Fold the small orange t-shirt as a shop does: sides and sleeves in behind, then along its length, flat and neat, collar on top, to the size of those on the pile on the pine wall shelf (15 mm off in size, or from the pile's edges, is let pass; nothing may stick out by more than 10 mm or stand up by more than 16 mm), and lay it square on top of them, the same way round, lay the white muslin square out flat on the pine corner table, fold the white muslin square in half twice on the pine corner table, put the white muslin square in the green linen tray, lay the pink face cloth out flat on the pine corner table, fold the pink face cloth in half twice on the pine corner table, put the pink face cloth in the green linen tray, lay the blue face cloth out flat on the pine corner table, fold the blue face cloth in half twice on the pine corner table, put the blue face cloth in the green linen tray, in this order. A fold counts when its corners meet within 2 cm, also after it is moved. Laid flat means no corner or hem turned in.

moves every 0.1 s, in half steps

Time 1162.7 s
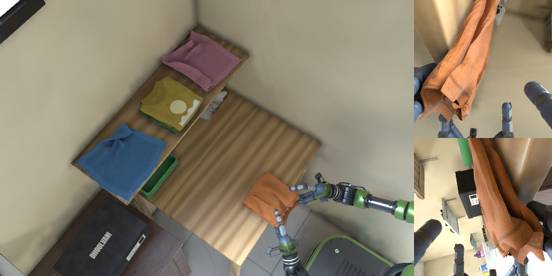C564 R566918389401514495514598490086t500448645i512551647m488551647e689883356 L549918365477514596486402510085t500552645i512450647m488450647e622883263

L500496500
hold
L500498500
hold
Rt500504500i500496500m500496500 Lt500496500i500503500m500504500
R502500499t500505500i500495500m500495500 L502502499t500495500i500504500m500505500
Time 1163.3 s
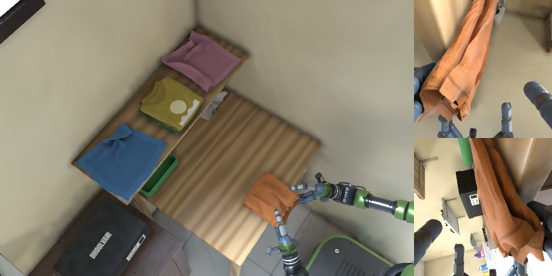C564 R566918389401514495514598490083t500450645i512550647m488550647e689883356 L549918365477513596486402510082t500550645i512451647m488451647e622883263

R502502499t500505500 L502504499t500495500i500504500m500505500
R501504497t500505500i500495500m500495500 L502506499t500495500i500504500m500505500
R501506497t500505500i500495500m500495500 L502506499t500495500i500505500m500505500
R501506497t500505500i500495500m500495500 Lt500495500m500505500
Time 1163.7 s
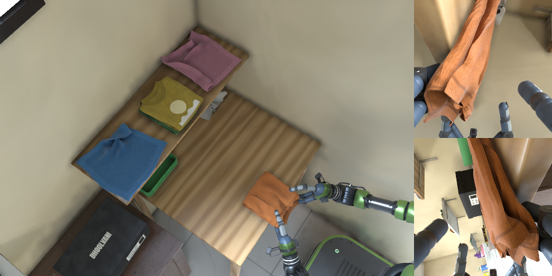C564 R566919389401514495514598490071t500456645i512544647m488544647e689883356 L549919365477513596486402510071t500544645i512456647m488457647e621884263

R504506499t500505500i500495500m500495500 L501506497t500495500i500505500m500505500
R504506499t500505500i500495500m500495500 L503506497t500495500i500505500m500505500
R504506499t500505500i500495500m500495500 L503506497t500495500i500505500m500505500
R501506497t500505500i500495500m500495500 L504506499t500495500i500505500m500505500
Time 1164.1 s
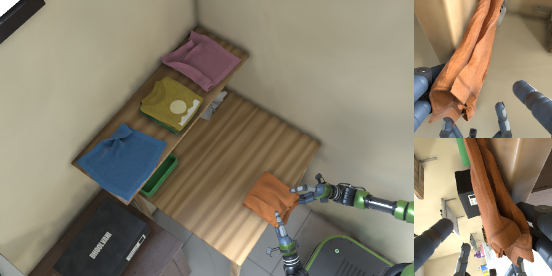C564 R567920389401514495514599490060t500461645i512539647m488539647e689883356 L549920364477513596486402510060t500539645i512461647m488462647e621884263

R501506497t500505500i500495500m500495500 L502506499t500495500i500505500m500505500
R501506497t500505500i500495500m500495500 L502506499t500495500i500505500m500505500
R504506499t500505500i500495500m500495500 L501506497t500495500i500505500m500505500
R504506499t500505500i500495500m500495500 L503506497t500495500i500505500m500505500
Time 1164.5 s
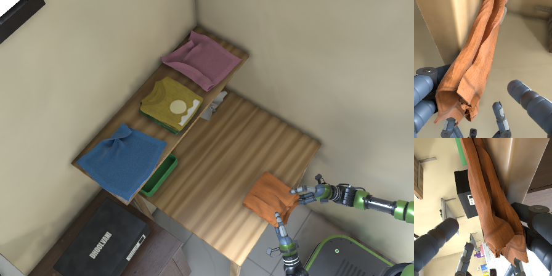C564 R567921389401514495514599490050t500467646i512533647m488533647e689883356 L549921364477513596486402510049t500533646i512466647m488467647e621884264

R504506499t500505500i500495500m500495500 L503506497t500495500i500505500m500505500
R502506499t500505500i500495500m500495500 L504506499t500495500i500505500m500505500
R501506497t500505500i500495500m500495500 L502506499t500495500i500506500m500505500
R501506497t500505500i500495500m500495500 L502506499t500495500i500506500m500505500
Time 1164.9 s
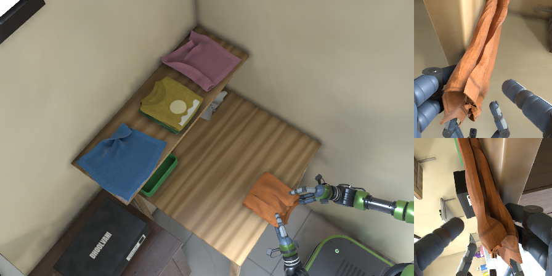C564 R567922389401514495514599490038t500473646i512528647m488528647e688884357 L550922364477513596486402510038t500528646i512472647m488472647e621884264

R503506497t500505500i500495500m500495500 L502506499t500495500i500506500m500505500
R504506499t500505500i500495500m500495500 L502506499t500495500i500506500m500505500
R504508499t500505500i500495500m500495500 L504506499t500495500i500506500m500505500
Rt500505500i500495500m500495500 L503506497t500495500i500506500m500505500
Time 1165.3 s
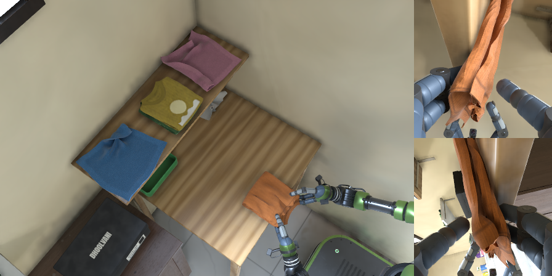C564 R568923389401514495514599490027t500478646i512522647m488523647e688884357 L550923364477513596486402510026t500522646i512479647m488478647e620884264

R501506497t500505500i500495500m500495500 L503506497t500495500i500506500m500505500
R501506497t500505500i500495500m500494500 L501506497t500495500i500506500m500505500
R503506497t500505500i500494500m500494500 L502506499t500495500i500506500m500505500
R504506499t500505500i500494500m500494500 L502506499t500495500i500506500m500505500
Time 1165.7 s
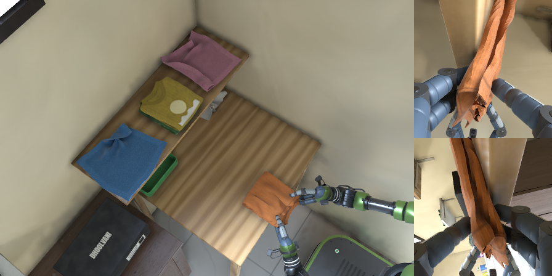C564 R568924388401514495514599490016t500484646i512517647m488517647e688884357 L550924364477513596486402510015t500516646i512485647m488483647e620884264

R504506499t500505500i500494500m500494500 L502506499t500495500i500506500m500505500
R502506499t500505500i500494500m500494500 L501506497t500495500i500506500m500505500
R501506497t500505500i500494500m500494500 L501506497t500495500i500506500m500505500
Rt500506500i500494500m500493500 Lt500495500i500507500m500506500
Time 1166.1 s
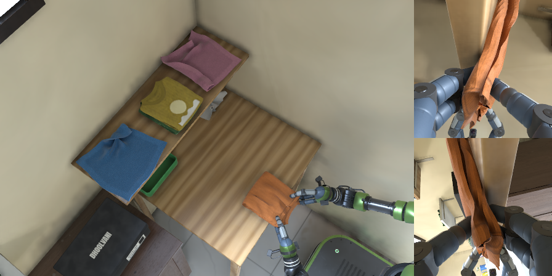C564 R568925388401514495514598490007t500488646i512511648m488512648e687884357 L550925364477513596486402510006t500512646i512490648m488488647e620884265

Rt500507499i500493499m500493499 L502502499t500494500i500507499m500506500
R502500499t500503499i500493499m500492499 Lt500497499i500508498m500507499
Ri500492498m500493498 Li500509498m500508499
Ri500492498m500495498 Lt500497498i500504498m500508498
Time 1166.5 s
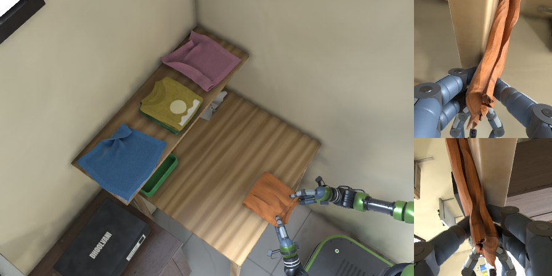C564 R568925388401514495514599490006t500486647i512508648m488510649e687884357 L550925364477513596486402510004t500514647i512493648m488491648e620884265

Ri500492499 Lm500508498
Rt500511496i500493497m500491496 Lt500490496i500508496m500507497
Rt500523489i500484492m500481492 Lt500478489i500518491m500515492
Rt500533480i500476485m500473486 Lt500468481i500527486m500523487
Rt500535478i500474484m500471484 Lt500465478i500529484m500526485
Lm500526485
hold
Li500529484
R500498500 L500498500
R498486501494498496500 L498486501496502495500
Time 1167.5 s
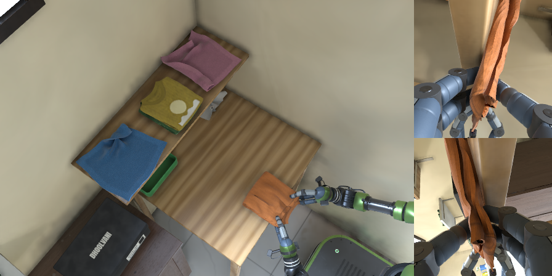C564 R568925388401514495514598490002t500488646i512506647m488509648e687884357 L550925364477513596486402510002t500513646i512493648m488494647e620884265

R497472503490496489500 L496472501494502487500
R495460504486494484500 L494460502490504482500
R496456506485494482500 L494456502487504479500
R494454506485494480500 L495454504487504479500
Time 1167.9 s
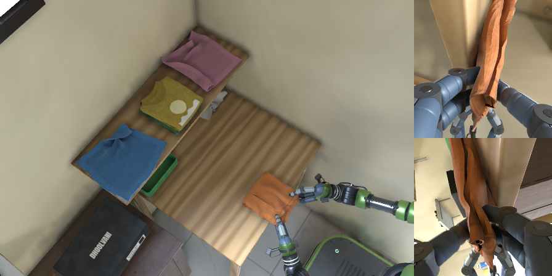C564 R567921389403520491522596485002t500488646i512506647m488509648e690883355 L550921364481520596478404515002t500513646i512493648m488494647e623883262

R494454506483494480500t500533479 L493454504487504479500
R492452507483494480500 L491454505487504479500
R491452510483496480500 L487452506486504477500
R487450511483496480500 L486452509486504477500
